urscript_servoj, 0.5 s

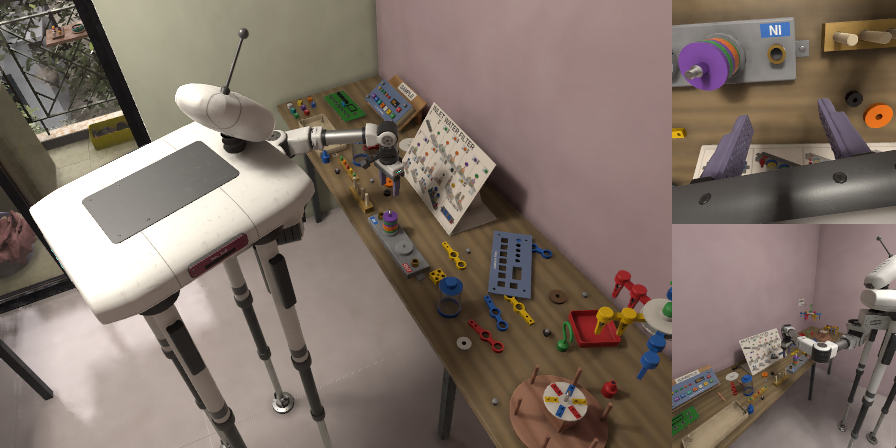R joints -63 90 87 109 90 92 142, 713 69 150, 1 0 -100, 14 99 0, 64. Torso joints 675. Base. Camera -228 -920 1334, 41 58 -70, 76 -65 -10
servoj([-1.0943, 1.5690, 1.5220, 1.9007, 1.5656, 1.6126, 2.4773])
rq_move(108)
set_torso([0.675])
set_base([0.000, 0.000, 0.0000])

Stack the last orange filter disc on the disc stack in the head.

servoj([-0.9999, 1.5353, 1.5781, 1.4255, 1.6175, 1.5528, 2.6074])
rq_move(101)
set_base([0.000, 0.000, -0.0001])
